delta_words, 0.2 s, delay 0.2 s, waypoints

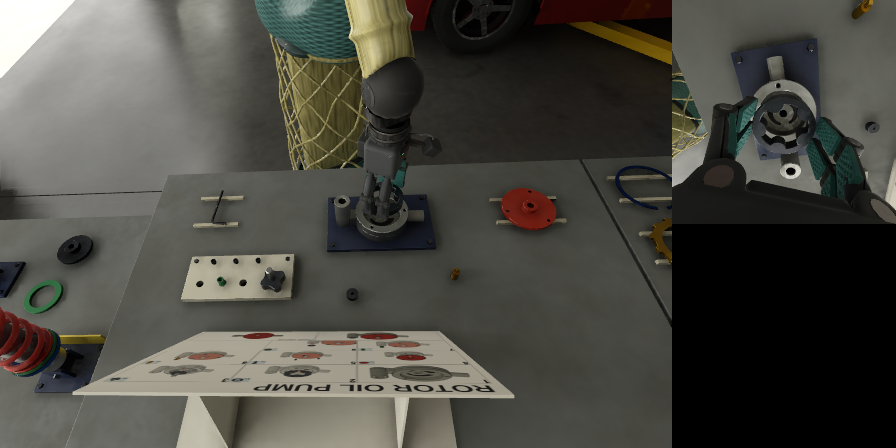R 62 532 454, 0 100 0, -43 0 -90, 75. Base. Camera 632, -5 81 59, 100 6 0

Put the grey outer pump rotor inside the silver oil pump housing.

R left 1 down 16 away 1 tipaway 0 close 9 B500500500
